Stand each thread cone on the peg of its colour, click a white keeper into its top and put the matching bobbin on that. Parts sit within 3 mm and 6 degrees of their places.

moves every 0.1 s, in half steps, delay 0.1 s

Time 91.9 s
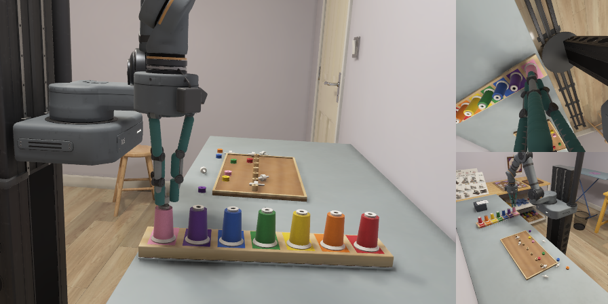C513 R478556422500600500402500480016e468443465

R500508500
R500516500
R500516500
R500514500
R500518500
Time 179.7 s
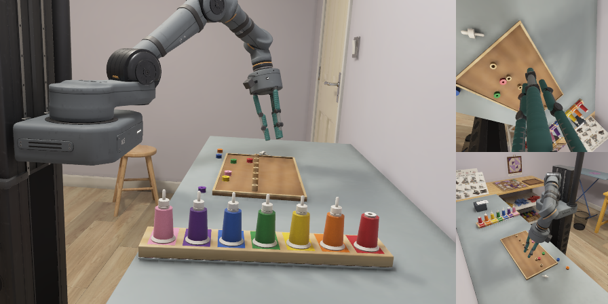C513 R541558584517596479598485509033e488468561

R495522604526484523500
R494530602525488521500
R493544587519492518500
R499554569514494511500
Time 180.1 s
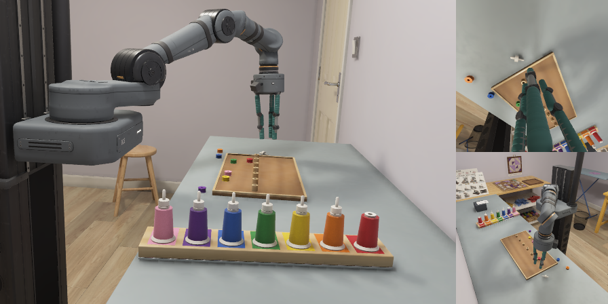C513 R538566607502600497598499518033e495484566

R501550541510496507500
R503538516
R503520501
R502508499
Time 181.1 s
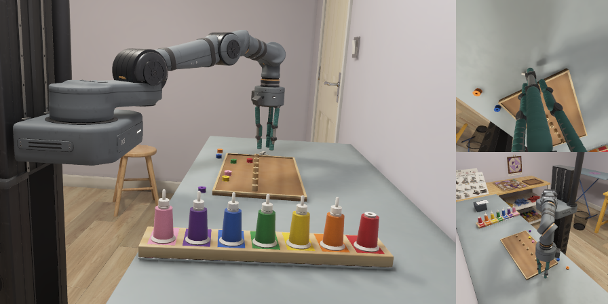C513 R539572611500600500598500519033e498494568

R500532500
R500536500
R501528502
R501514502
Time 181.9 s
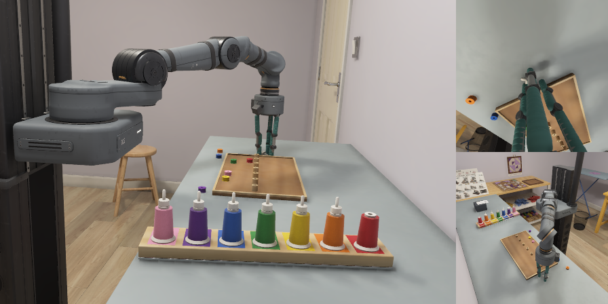C513 R539579611500600500598500519033e498497569

hold
hold
hold
hold
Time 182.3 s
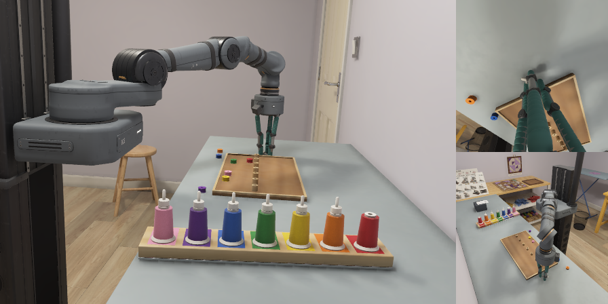C513 R539579611500600500598500519022e498497569

hold
hold
hold
hold
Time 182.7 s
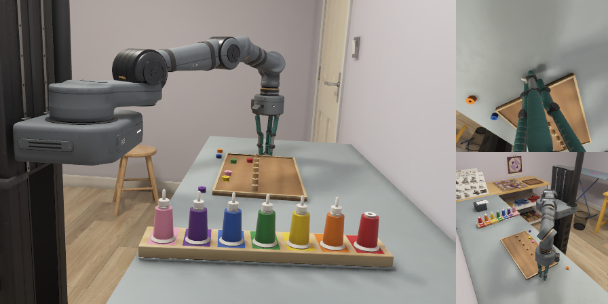C513 R539579611500600500598500519021e498497569

R500480500
R501456497
R502430481496502495500
R505416463491506489500e473420493
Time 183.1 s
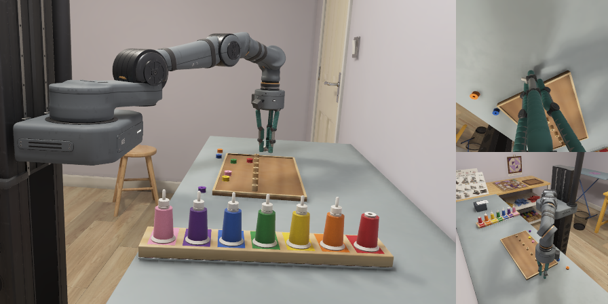C513 R540569608503600498598498518021e497491568

R507420444485508481500e456404490
R506436431479510474500e449408486
R511452423478512471500e449422484
R514462419480514470500e453436484
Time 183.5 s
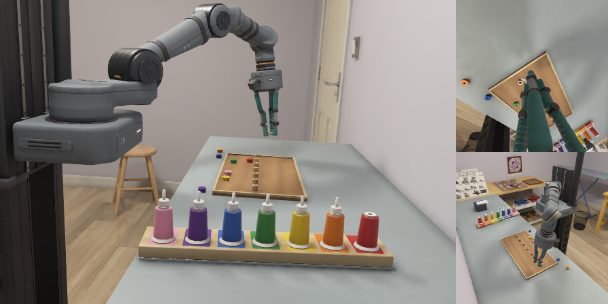C513 R542556594521597485597480511021e487471564

R513470417480516472500e458452486
R514474415480516472500
R515480412480518472500
R516484409480520472500
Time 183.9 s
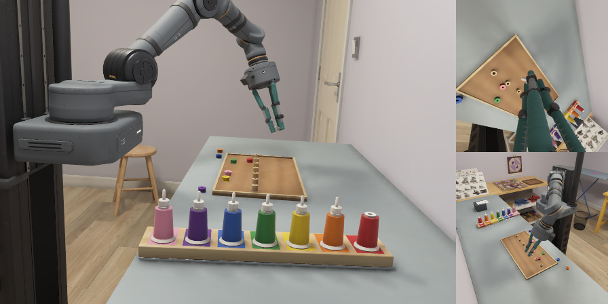C513 R544551578536589471593464505021e479462560

R514486406480520472500
R515488403480520472500
R513492399481522473500
R514494397482524475500
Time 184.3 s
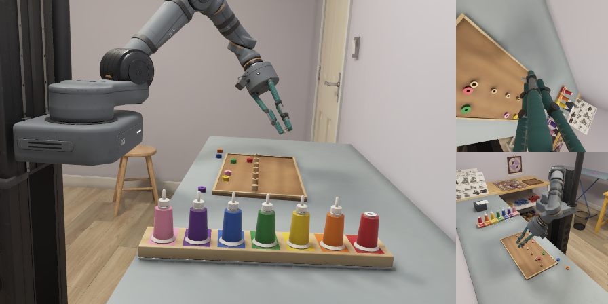C513 R547548557547575454584446497021e477459558

R514496392483526477500
R515496388483526477500
R516496385483526482500
R515496388484526483500
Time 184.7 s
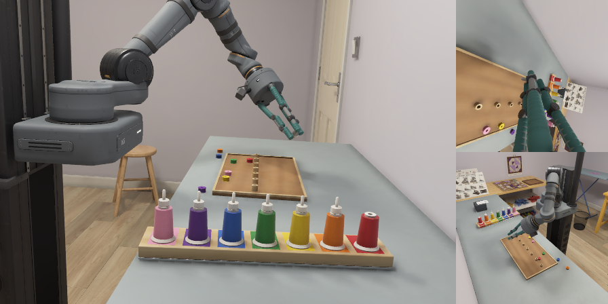C513 R551547531547560435572431490021e481460555

R514498390483526488500e537522481
R514498390482524490500
R512496391484524494500
R511498389484522499500
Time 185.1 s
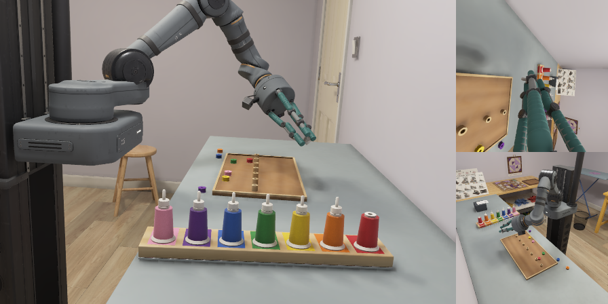C513 R553546510539549422566426486021e490464549

R513498389483522501500
R512496391480522505500
R513496393479520507500
R513496393480518509500
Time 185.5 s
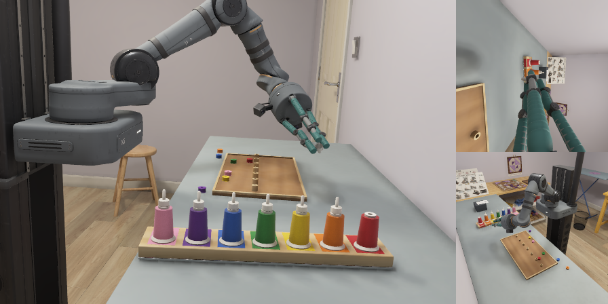C513 R556545486524539411566426486021e503470540

R512496391480518514500
R510496392479516516500
R512496391475514518500
R513496393473512519500
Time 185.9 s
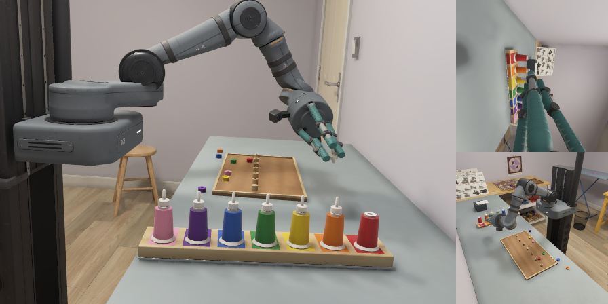C513 R558544463508526404573432488021e515479527

R513496393474510521500
R513496393475506522500e538556434
R513496393475504522500
R514500397478502519500
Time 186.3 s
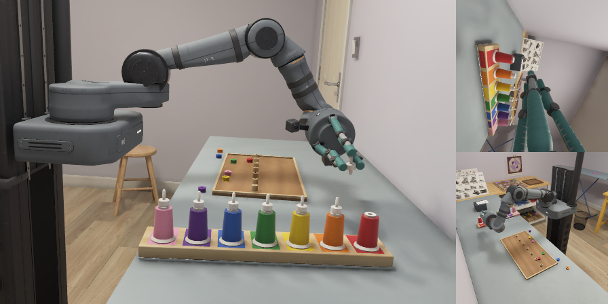C513 R561543437499506400583445495021e525491513

R513510404484500514500
R511520418489500509500
R506526451
R503526483
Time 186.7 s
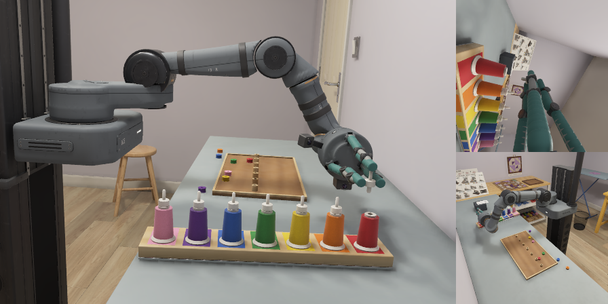C513 R563547422498499400586450498021e529500500

R503516501
hold
hold
hold
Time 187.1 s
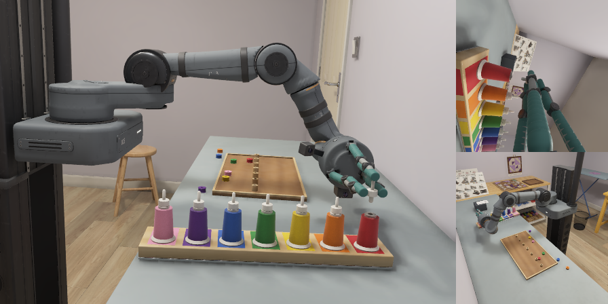C513 R563549422498500400586450499021e529502500

hold
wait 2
R502512504
R502522505
R504524505
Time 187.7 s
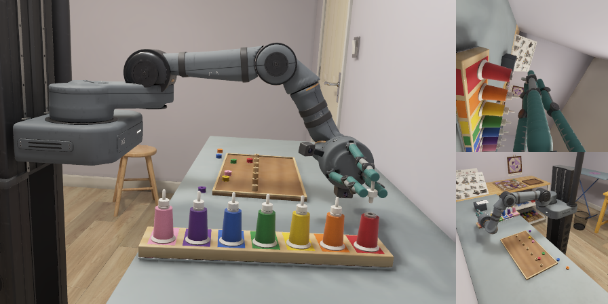C513 R564552423498500400586450499021e530504500

R503520501
R500518500
R500514500
R500508500
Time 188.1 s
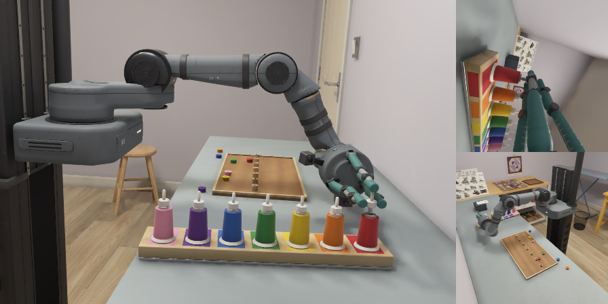C513 R564555423498499400586450499021e530508500

hold
hold
hold
hold
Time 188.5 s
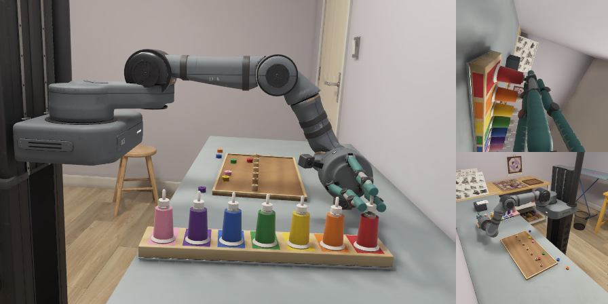C513 R564556423498500400586450499021e530508500

R500508500
R500516500
R500518500
R500516500501500502500
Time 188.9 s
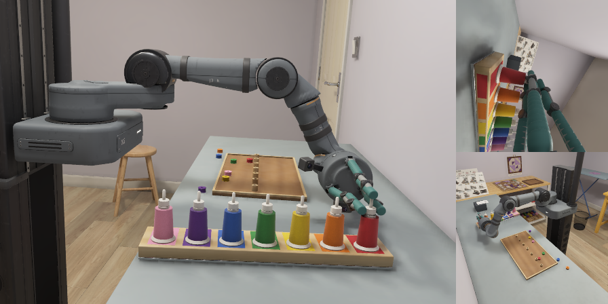C513 R564557423498499400586449499021e531510500

R500520500
R500524500
R500526500
hold
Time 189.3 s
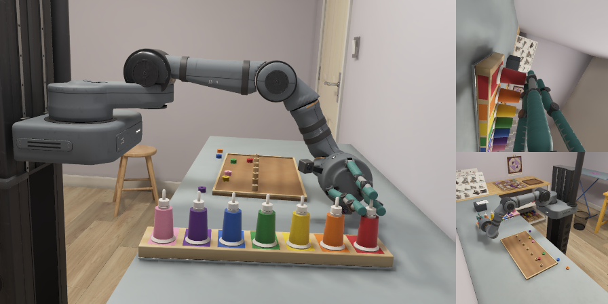C513 R564557423498497400586449500021e531512499

R500516500
R500506500
R498496501
R498488501
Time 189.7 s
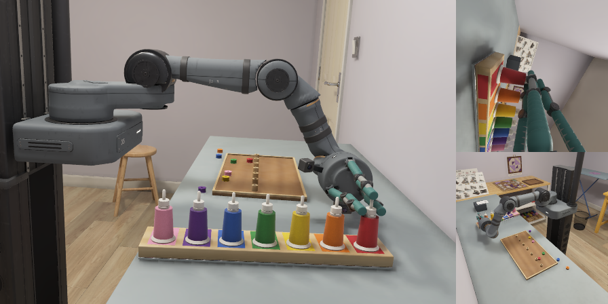C513 R564557423499500400587450499021e531510500

hold
R499494503
hold
R501498502
hold
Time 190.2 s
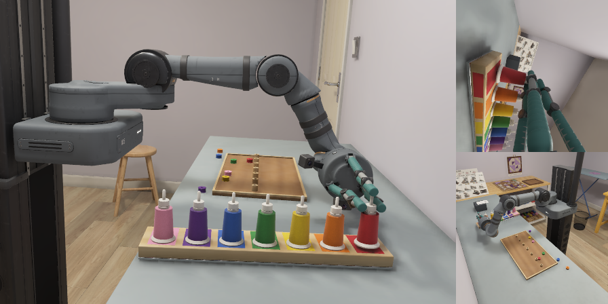C513 R564556423498500400587450499021e530508500

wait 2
R500506500
R500512500500500500513
R498512501
hold
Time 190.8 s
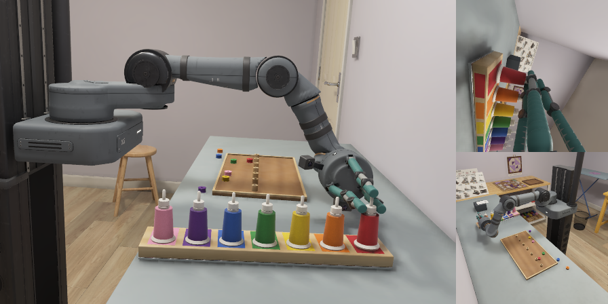C513 R564557423498499400587450499023e531510500

hold
R500496500
R500476500
R498454505503500501500
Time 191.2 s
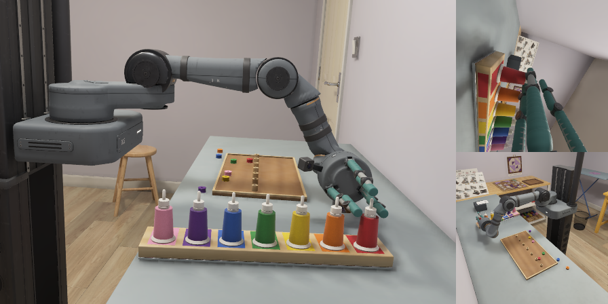C513 R564556423498499400587450499034e530508500

R477448526511500504500
R453454550520500506500
R440472565529500506500
R438492566535500510500e444400545
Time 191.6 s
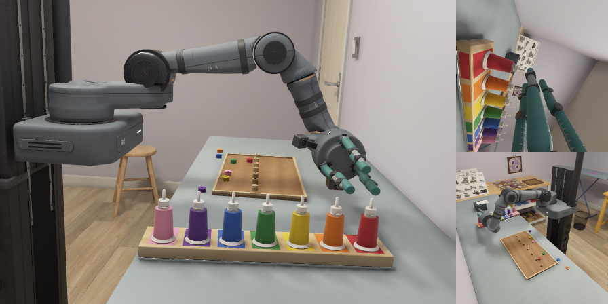C513 R556546432499513401588454493034e524487507

R439508563538500511500
R440512565538498511500
R440514567538498511500
R439514568538498511500
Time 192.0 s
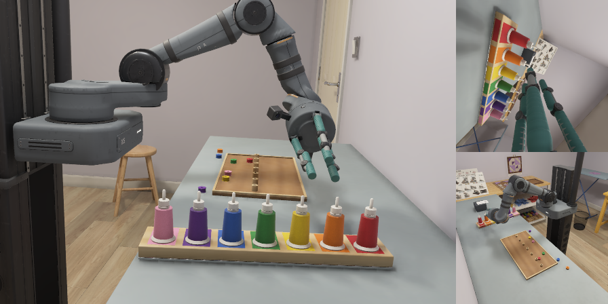C513 R544548444500537407592463485034e511469514

R440514565537496509500
R440514565537496509500
R440514567538496511500
R440514567540494510500
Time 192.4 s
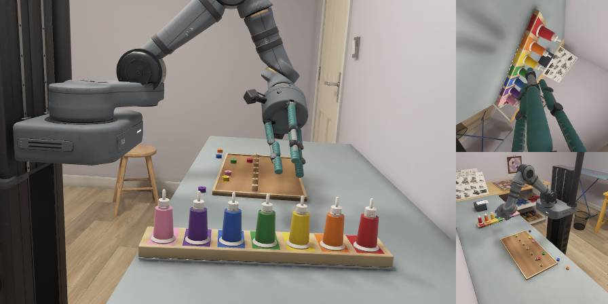C513 R531550459500560420595474480034e497455517

R440514567539494509500
R440514567539494509500
R441514569539492509500
R440514567538492507500
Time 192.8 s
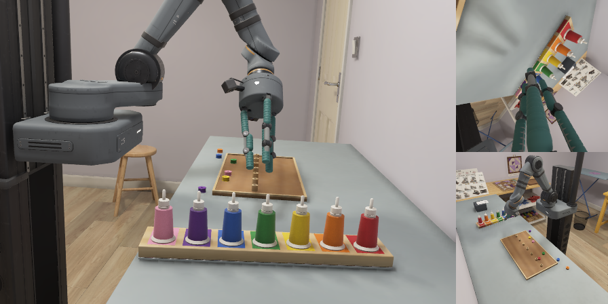C513 R518553473499580440597485480034e482445517

R440514567538490507500
R440514567538490507500e436480494
R443518568538490507500e439486501
R443520568539490504500e446492503
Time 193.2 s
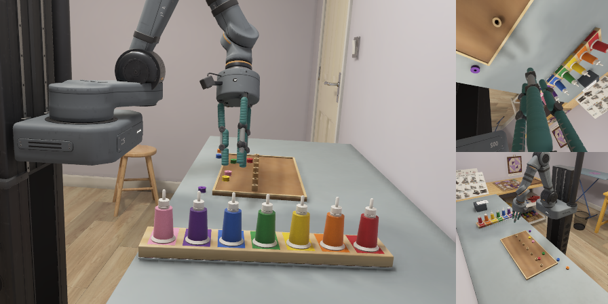C513 R504557490500594467599495485034e467441517

R442526566539490504500e459494501
R445532563537490505500e476500500
R451546557532490503500e497510497
R461554549527492501500e512518492
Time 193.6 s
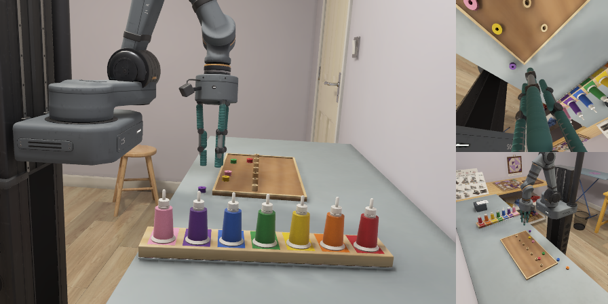C513 R493562502499600490600500491034e461441517

R474548530515496500500e520522491
R489534509506498499500e516520493
R498518501
hold
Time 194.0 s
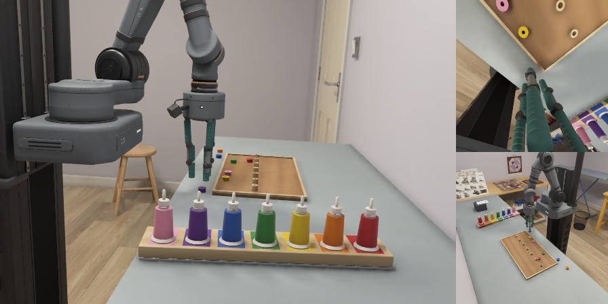C513 R489571507500600500600500494034e464445515

hold
hold
Re497504503
hold
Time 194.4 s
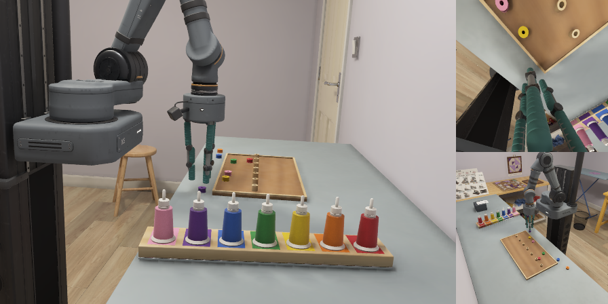C513 R489572507500600500600500494034e464445516

hold
hold
R502518504
R501536506500502500500
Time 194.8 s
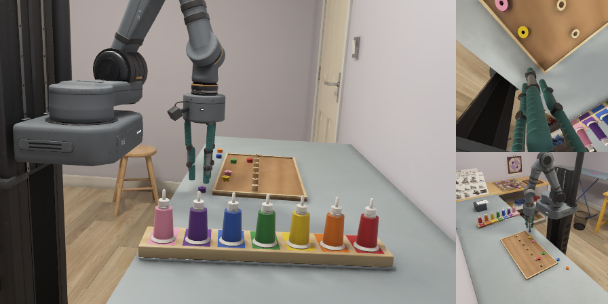C513 R489574507500600500600500494034e465446515

R500538504
R501528502
R500514500
hold
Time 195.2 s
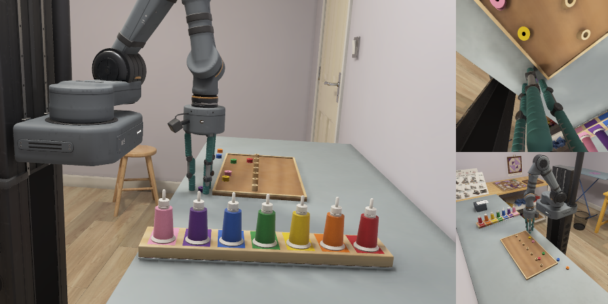C513 R489579508500600500600501493034e471449514

R500500500
R500500500500500500481
hold
hold
hold
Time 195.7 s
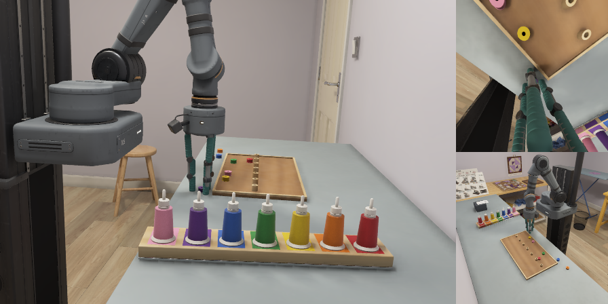C513 R489579508500600500600500493026e471449514

hold
hold
hold
R500500500500500500494
hold
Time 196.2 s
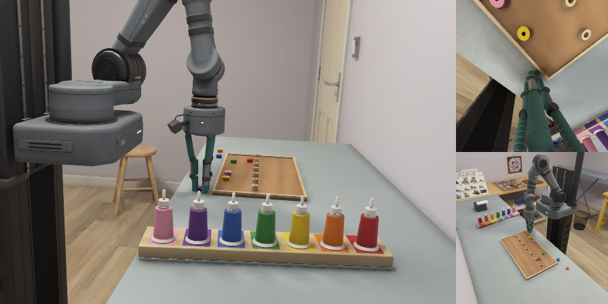C513 R489579508500600500600500493019e471449514

hold
hold
hold
R500480500
R499456498500502500500e451478514
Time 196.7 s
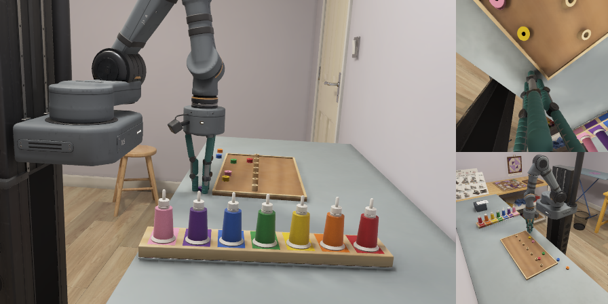C513 R489578508500600500600500493019e469448514

R500430491500510500500e425472519
R500412480500518500500e414470519
R500406461498526501500e424476513
R501414440499532503500
